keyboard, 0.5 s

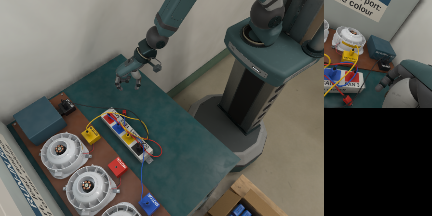R -134 779 580, -2 99 -16, -99 -4 -11, 27, tips 15 17 124, 15 76 125, 7 43 74. Camera 914, -1 85 53, 100 1 0

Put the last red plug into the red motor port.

> a12 f28 w28 i2
